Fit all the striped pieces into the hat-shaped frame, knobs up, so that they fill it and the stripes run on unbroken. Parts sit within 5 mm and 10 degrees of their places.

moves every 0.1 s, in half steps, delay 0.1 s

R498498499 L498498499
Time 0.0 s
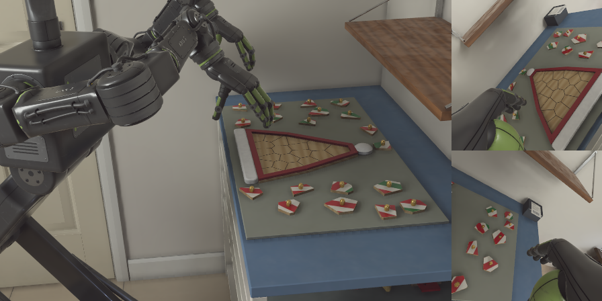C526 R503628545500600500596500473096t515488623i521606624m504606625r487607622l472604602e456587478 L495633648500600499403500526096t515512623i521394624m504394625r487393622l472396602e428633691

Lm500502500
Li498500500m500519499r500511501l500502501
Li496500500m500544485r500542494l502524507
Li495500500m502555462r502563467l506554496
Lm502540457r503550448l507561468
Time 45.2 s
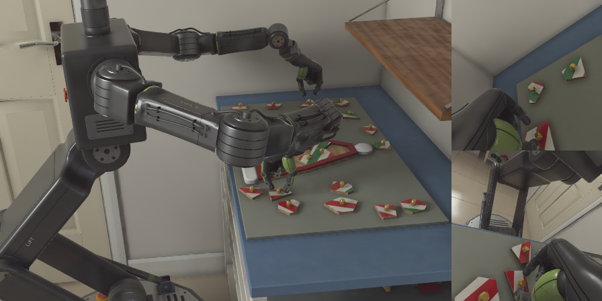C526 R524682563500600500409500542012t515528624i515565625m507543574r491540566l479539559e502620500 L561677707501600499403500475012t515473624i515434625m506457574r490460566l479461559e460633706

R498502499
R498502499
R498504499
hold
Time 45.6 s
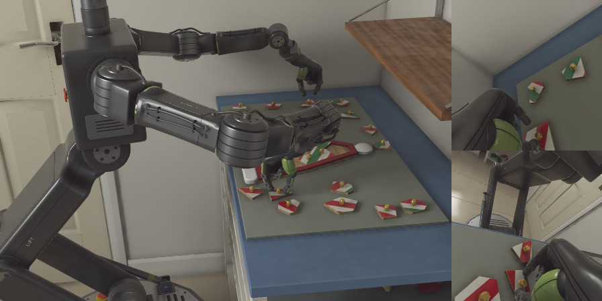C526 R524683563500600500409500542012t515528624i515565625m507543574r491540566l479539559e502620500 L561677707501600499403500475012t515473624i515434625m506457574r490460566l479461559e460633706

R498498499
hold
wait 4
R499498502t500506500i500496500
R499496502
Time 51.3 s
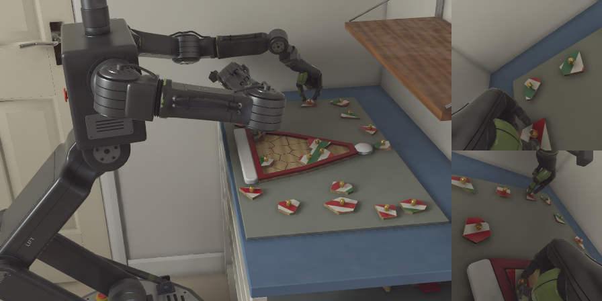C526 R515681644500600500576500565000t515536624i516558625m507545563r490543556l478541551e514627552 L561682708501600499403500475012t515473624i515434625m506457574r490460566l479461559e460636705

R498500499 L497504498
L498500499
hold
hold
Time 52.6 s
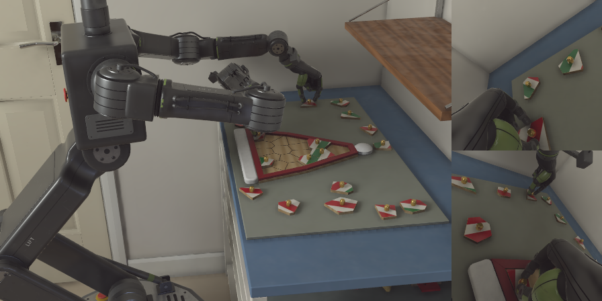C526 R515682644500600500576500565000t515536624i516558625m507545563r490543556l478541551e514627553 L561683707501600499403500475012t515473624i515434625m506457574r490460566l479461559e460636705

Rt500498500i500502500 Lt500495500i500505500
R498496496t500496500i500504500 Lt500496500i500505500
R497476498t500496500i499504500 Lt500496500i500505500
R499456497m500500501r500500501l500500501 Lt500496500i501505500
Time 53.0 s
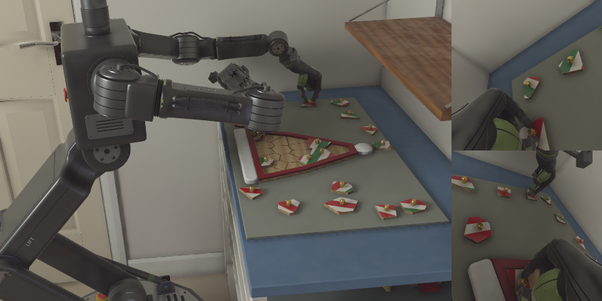C526 R515682644500600500576500565004t515533624i516561625m507545563r490543556l478541551e514627552 L561683707501600499403500475003t515467624i515440626m506457574r490460566l479461559e460636705

R506454487t500497500i499502500m500499505r500500503l500500503 L497498498t500498499i500503499
R516466472i500502500m500499504r500499503l500499503 Lt501492497i501508497m500500498r500500499l500500499
R533482450t500498500m499499507r500498507l501498505e505484448 Lt501487495i502513495m500500497r500500497l500500497
R547492428l500499503e502488423 L499494497t501486495i502514495m500500497l501500497
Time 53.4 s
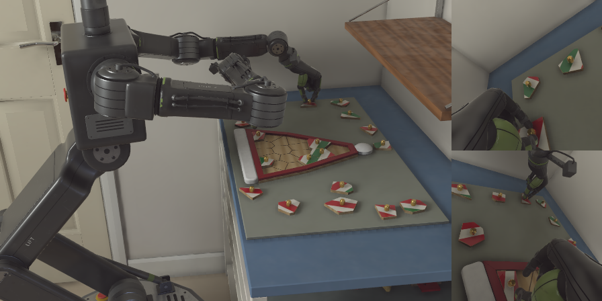C526 R517674641500600500576500565010t515529624i515564625m507544566r490542559l478541553e515623549 L560683707501600499403500475001t515465624i516442626m506457574r490460566l479461559e460636705

R561498406500498500500m500501504r500500504l500500503e496490400 L499468497502500501500t501486495m500500497r500500497
R568498394m500501503r500500502l500500502e488488390 L499444494m500500497r500500497l501499498
R569498390500498500500m500500502r500500502e479490392 L495444485503508499500t502487496m500500497l500500498
R568498391500498500500m500500502l501500501e472492399 L491464473502516501500m500500497r500500497l500500498
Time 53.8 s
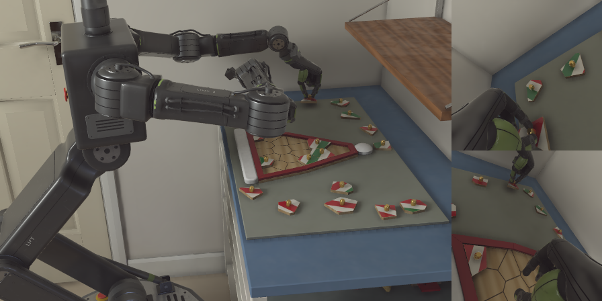C526 R529673623500600500575500566011t515529624i515565625m506544572r490541564l478540558e514620529 L561677707500600500403500475000t515464624i516442625m507456570r490460562l479461556e460634706

R569498392500498500500m500500502l501500501e469488408 L486482448500530500500m500500497l500500498
R572498392500498500500 L479492425500546500500m500500497r500499497l500499498
R570500391500498500500 L474500404500558500500
R572498389500498500500 L471496393498566499500m500500497r500499498l500499498
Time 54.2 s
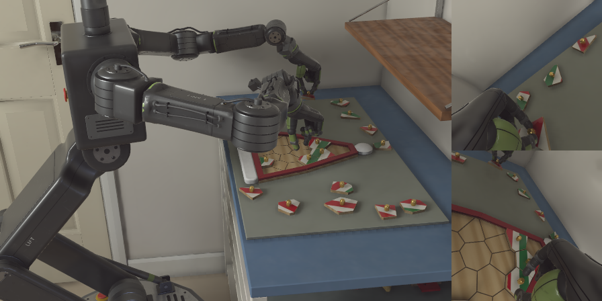C526 R544673600500600500574500567011t515528624i515565625m506544574r490541566l479540559e507618509 L558673697500600501400500496000t515464624i516442625m507456566r490460559l479460553e458634708

R570498391 L468498387498568499500
R572498392500498500500 L468496387500570500500e513504487
R571500394 L468498387499570502500m500499499r500499499l500499499e523502479
R569498392498498499500 L470498388499570502500e528504471
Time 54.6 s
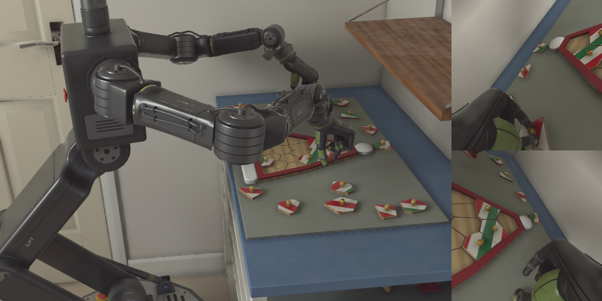C526 R560673576500600500573500568011t515528624i515565625m506544574r490541566l479540559e500617497 L551673674501600501410500544000t515464624i516442625m507456564r490459557l478459551e458636707

R569498392498496499500 L470498388497568501500
R570496395 L469496390498566499500r499498499
R562498404 L472498399500562500500
R552500419e510500511 L476498415500554500500
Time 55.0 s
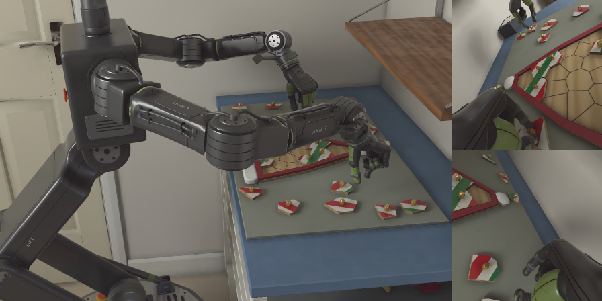C526 R575673553500600500572500569011t515528624i515565625m506544574r490541566l479540559e497618493 L545673650501600500443500582001t515464624i516442625m507455563r490458556l478458551e464637700

R537504443498498499500e509502513 L481504440497538501500
R521508468 L487512465497522501500
R508514488 L491522487499510502500
R501514498 L495526497
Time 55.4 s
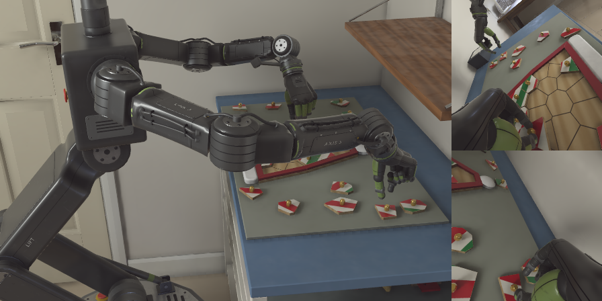C526 R584675539500600500571500570011t515528624i515565625m506544574r490541566l479540559e498619495 L541674636500600500470500595001t515464624i516442625m507455563r490457556l478458551e470638692

R497510501 L499516502
hold
hold
hold
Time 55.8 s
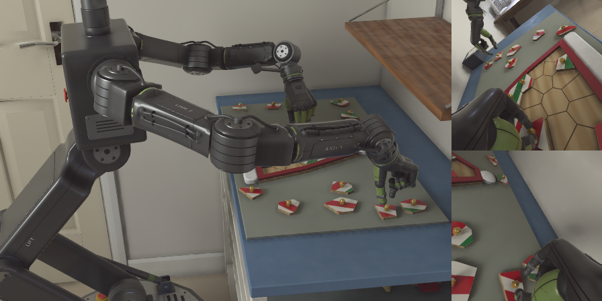C526 R584677539500600500571500570011t515528624i515565625m506544574r490541566l479540559e499620495 L541678635500600500471500596001t515464624i516442625m507455563r490457556l478458551e470640691

hold
L496498502
R497496505 L497498505
L497500505
R498496503
hold
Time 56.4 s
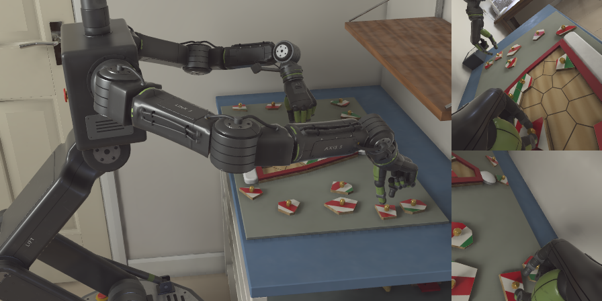C526 R584677539500600500571500570011t515528624i515565625m506544574r490541566l479540559e499620495 L541678636500600500471500596001t515464624i516442625m507455563r490457556l478458551e470640692

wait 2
R499500502 L497498498
R501506503 L498498496
R499508502 L498502496
R499508502 L497504501
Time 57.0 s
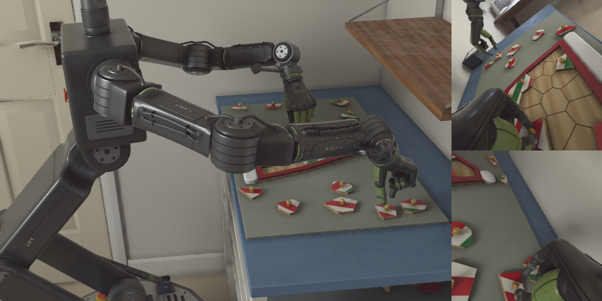C526 R585678539500600500571500570011t515528624i515565625m506544574r490541566l479540559e499620496 L541678635500600500471500596001t515464624i516442625m507455563r490457556l478458551e470640691

R497508501 L497506501
R496510502 L497506501
R497510501 L497506501
R499508502 L498504503
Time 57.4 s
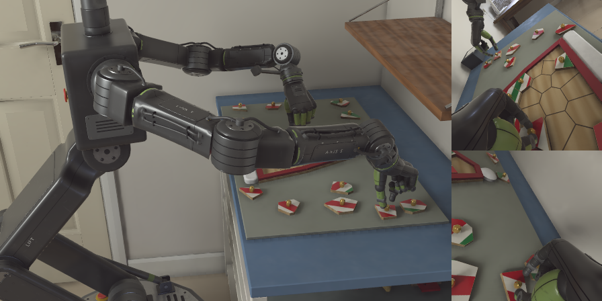C526 R585680539500600500571500570011t515528624i515565625m506544574r490541566l479540559e499621496 L541680635500600500471500596001t515464624i516442625m507455563r490457556l478458551e469641691

R497506501 L500502504
R497506501 L498502503
R497506501
hold
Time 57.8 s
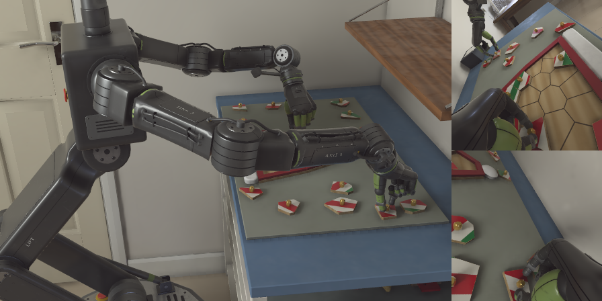C526 R585683539500600500571500570011t515528624i515565625m506544574r490541566l479540559e499622497 L541681635500600500471500596001t515464624i516442625m507455563r490457556l478458551e469641691

hold
hold
Rt500503501i500497501 L499500502t501493498i501507498
Lt500501500i500501500
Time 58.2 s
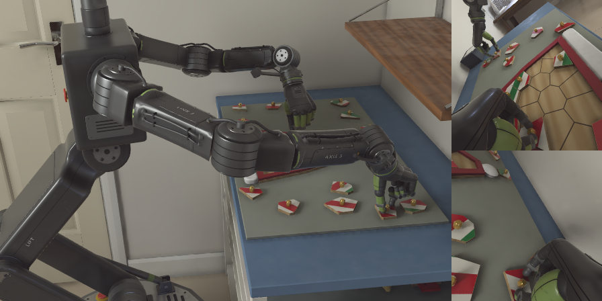C526 R585683539500600500571500570011t515528624i515565625m506544574r490541566l479540559e499623497 L541681635500600500471500596001t515464624i516442625m507455563r490457556l478458551e469641691

Rt500504500i500495500 L497500501t500502500i500498500
Rt500505500i501493500 L497496501t500504500i500496500
Rt500505500i501493500 L497478501t500506500i499493500m500500502r500501502l500501501
Rt500504500i501494500 L498456503m500500504r501504503l501503503
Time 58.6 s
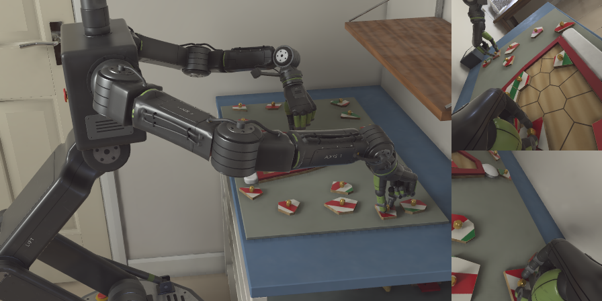C526 R585683539500600500571500570004t515533624i516560626m506544574r490541566l479540559e499623497 L541681635500600500471500596004t515467624i516440626m507455563r490457556l478458551e469642691

Rt500503499i500496499 L495454508501502498500m500501504r500501505l500501504
R497492501t501508497i501491496m500500498r500500499l500500499 L488468518500506500500m499501507r500501504l500501503
R497468501t501513495i502486494m500500497r500500497l500500497 L478482534500510500500m499500504r500499505l501500506
R498444503t502516495i503485494m500500497 L471492548500514500500m500499504r500501505
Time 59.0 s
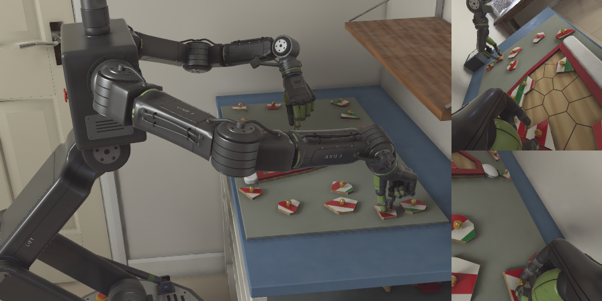C526 R585683539500600500571500570002t515534625i516557626m506544574r490541566l479540559e499622497 L540674637500600500473500596012t515472624i515434626m507456568r490459560l478460554e469638693

R491446513501506498500m500500497r500500497l501501498 L463498562498518499500m500500502e474494536
R483464530500512500500t502515495i502486495m500500497r500500497l501501498 L457498570498522499500m500500502r500500502l500500501
R473480554500524500500m500500497l501501498 L457498574500522500500m500500502r500500501
R461492575500536500500m500500497r500500497l500500498e501480498 L459500571500522500500m500500502
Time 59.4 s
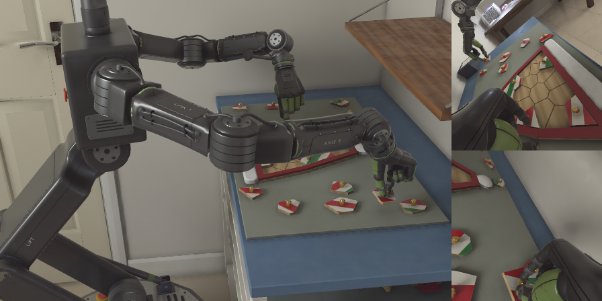C526 R583674542500600500574500567001t515535624i516557626m506544570r490541562l479540555e498618495 L533673649501600500486500599012t515472624i515434626m506456572r490460565l479461559e463637701

R454498589500542500500e507486507 L461500568500520500500
R453498596500544500500m500500497r500501497l500500498 L463498564500518500500
R448498602500548500500 L462498563501520503500
R448492610500554500500m500500497r500501498l500501498 L461494568502522501500
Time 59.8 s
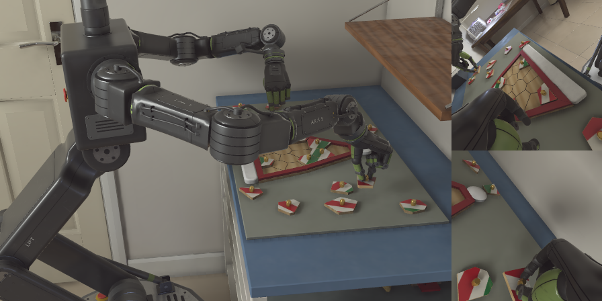C526 R576673557500600499588500547000t515535624i516557626m507544567r490540559l478540553e499616496 L526673662501600500499500600012t515472624i515434626m506456574r490460566l479461559e457637707

R445498615502556501500 L459498571500522500500
R444498616502556501500m500501498r500501498 L458500573500520500500
R443498613500556500500e548508617 L459498571500520500500
R443498613500556500500e544502635 L459498571500522500500
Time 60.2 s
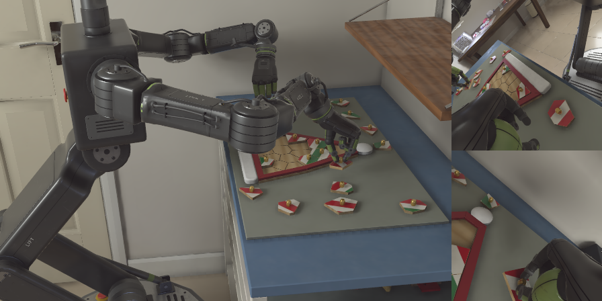C526 R563673584499600500600501505001t515535624i516557626m507545564r490542557l478542551e509618512 L517673679501600500517500599012t515472624i515434626m506456574r490460566l479461559e451636712

R445498612500556500500 L457498570500522500500e480484520
R445498612500556500500 L457498570502522501500e481478519
R446496606500552500500 L462494566502520501500e482472517
R449500593500546500500 L466498557500518500500e486476515
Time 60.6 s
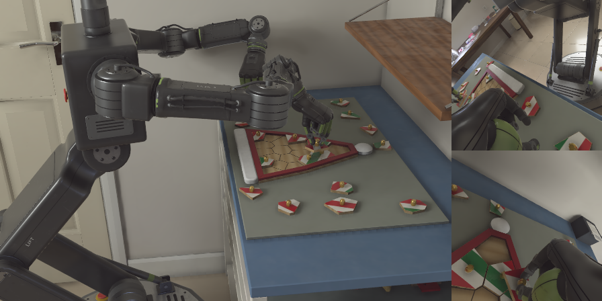C526 R552673609500600500594500465001t515535624i516557626m507545563r490542556l478542551e516619542 L508673695501600499532500595012t515472624i515434626m506456574r490460566l479461559e446632717

R462502570500534500500 L473502542500514500500e488480511
R476508544500522500500 L481508526502508501500e496486507
R489518521500512500500 L491512511502504501500e499496502
R495524504 L497516501
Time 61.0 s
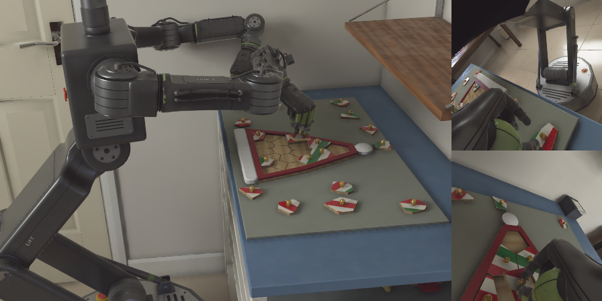C526 R544674625500600500581500441001t515535624i516557626m507545563r490542556l478542551e513621564 L502674705500600499542501591012t515472624i515434626m506456574r490460566l479461559e443628720

R498520499 L499512497
hold
hold
hold
